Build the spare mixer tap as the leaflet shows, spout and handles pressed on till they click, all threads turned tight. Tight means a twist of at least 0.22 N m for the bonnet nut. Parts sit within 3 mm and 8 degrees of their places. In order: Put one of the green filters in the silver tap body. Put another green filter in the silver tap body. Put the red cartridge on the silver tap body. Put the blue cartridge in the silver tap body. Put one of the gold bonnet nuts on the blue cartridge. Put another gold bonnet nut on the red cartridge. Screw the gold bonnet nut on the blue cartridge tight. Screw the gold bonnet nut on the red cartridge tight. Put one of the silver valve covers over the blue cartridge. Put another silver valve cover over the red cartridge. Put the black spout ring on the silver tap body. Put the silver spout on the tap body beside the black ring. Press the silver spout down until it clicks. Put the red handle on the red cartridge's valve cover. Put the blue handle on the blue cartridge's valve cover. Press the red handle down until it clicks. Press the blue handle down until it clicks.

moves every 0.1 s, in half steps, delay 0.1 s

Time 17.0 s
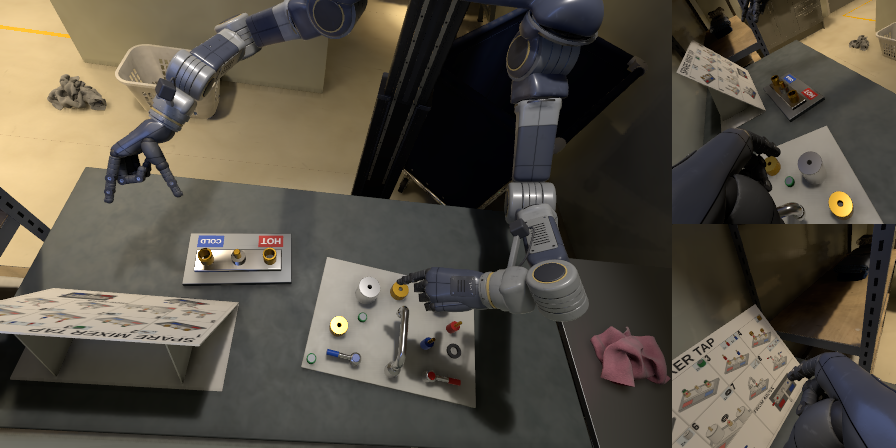C558 R425639344514568428402499480072t515488623i515605624m506544574r490540567l479539560e454630461 L565657311502597524600501490072t515512623i515395624m506456574r490460566l479461560e621639355

R497500505500500498500
hold
hold
hold
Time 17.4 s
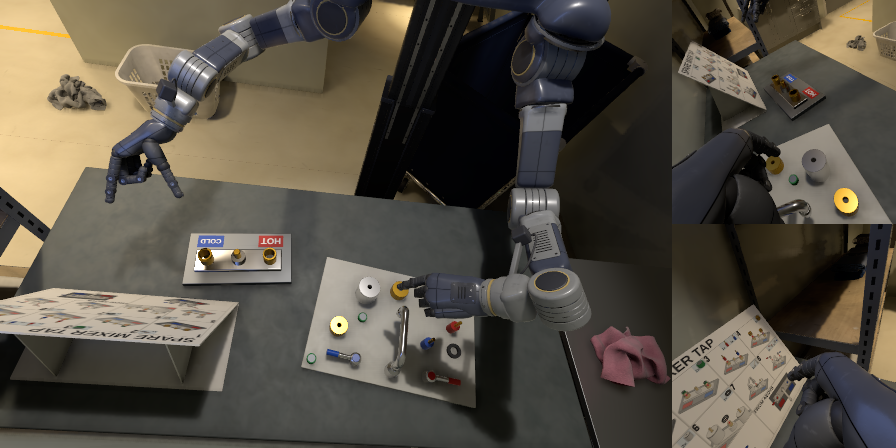C558 R425639344514568428402500482072t515488623i515605624m506544574r490540567l479539560e455630460 L565656309502597524599501489072t515512623i515395624m506456574r490460566l479461560e622639352

hold
hold
hold
hold
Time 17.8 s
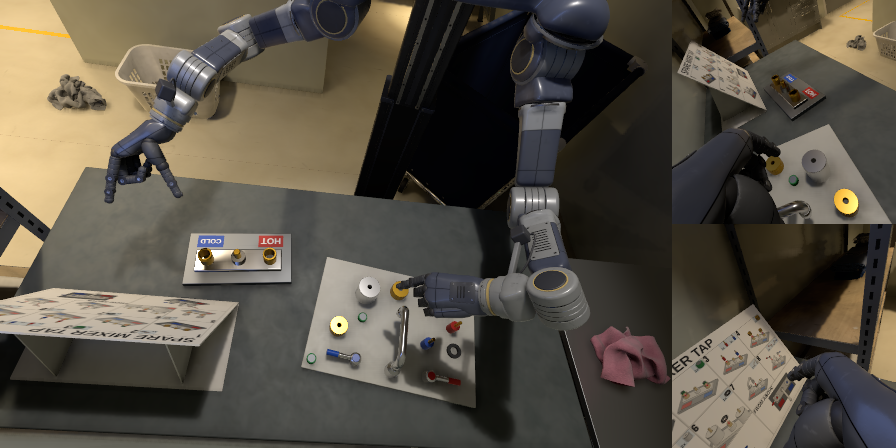C558 R425639343514568428402500481072t515488623i515605624m506544574r490540567l479539560e455629460 L565656309502597524599501489072t515512623i515395624m506456574r490460566l479461560e621639352

hold
hold
R502502502 L502504502
R502514500e497516496 L502516500e500514498
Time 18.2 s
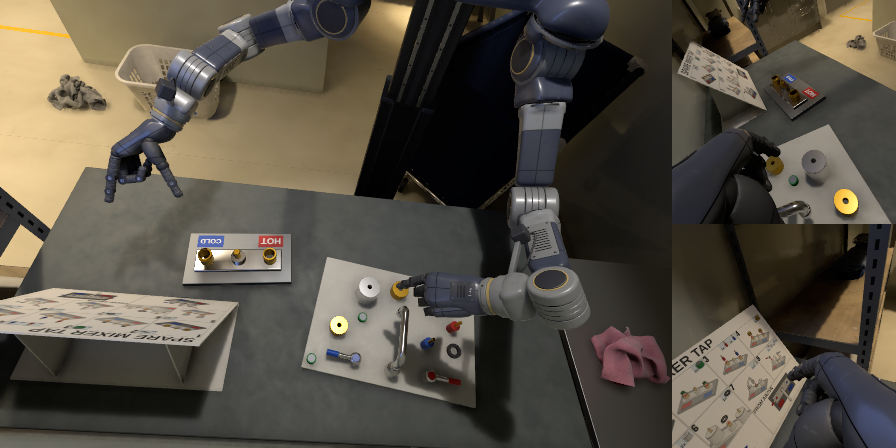C558 R425639344514568428402500482072t515488623i515605624m506544574r490540567l479539560e455629460 L564656309502597524599500489072t515512623i515395624m506456574r490460566l479461560e622639352

R502530502e497534496 L502532502e500532498
R502544502e500544498 L502542502e500542500
R502550502e504548499 L502550502e498544502
R502546502e504546497 L502548502e498542502
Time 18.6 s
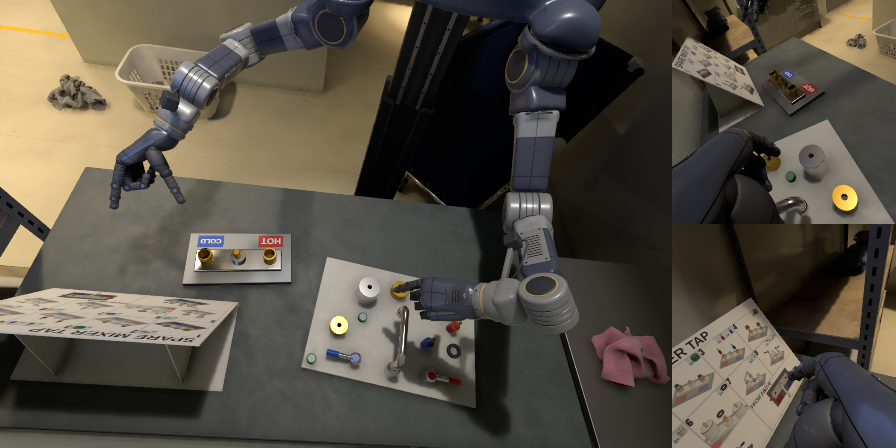C558 R425646344514568428402500482072t515488623i515605624m506544574r490540567l479539560e455636460 L564663309502597524599501489072t515512623i515395624m506456574r490460566l479461560e622645352

R502538502e500540498 L503540504e500538500
R502534502e498536498 L502534502e500536498
R503536504e498536498 L502536502e500536498
R502528502e495534497 L502530502e499534496
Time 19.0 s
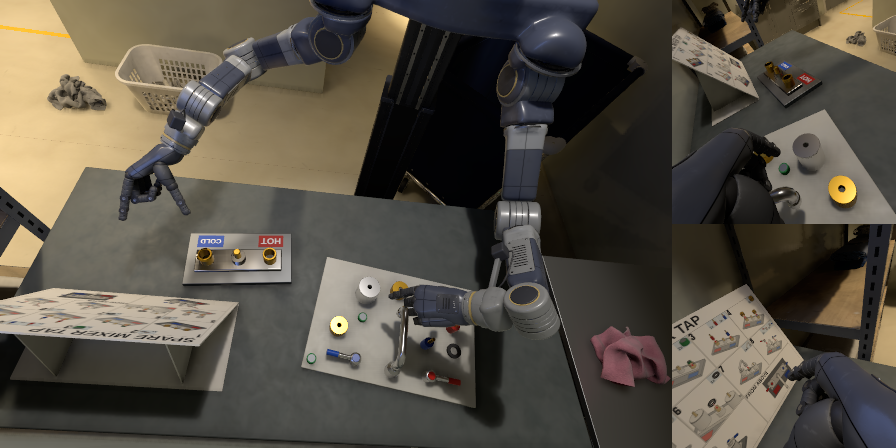C558 R425655344514568428402500482072t515488623i515605624m506544574r490540567l479539560e456645460 L564673309502597524599501489072t515512623i515395624m506456574r490460566l479461560e622654352

R502514502e491522495 L502516502e499524494
hold
hold
hold
